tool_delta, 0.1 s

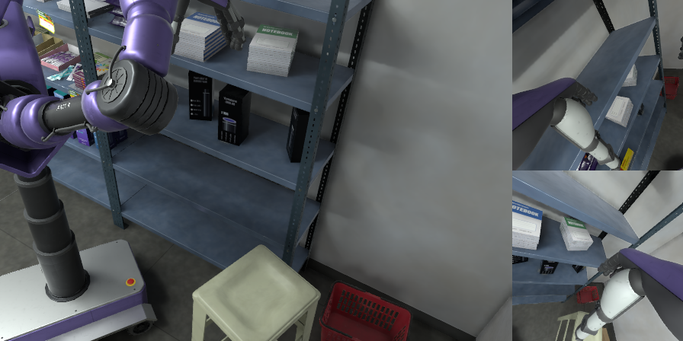R -124 522 1217, 0 100 0, 88 0 48, 168, tips 26 -18 216, 37 182 218, 7 183 219, -22 184 213, -49 181 180. L -375 367 1598, 0 100 0, -88 0 -48, 168, tips 26 19 216, 37 -182 218, 7 -183 219, -22 -184 213, -49 -181 180. Camera 1141, 5 64 77, 100 -8 0

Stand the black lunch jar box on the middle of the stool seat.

R500500501t500501500i500499500m500499500r500499500l500499500 L500500501
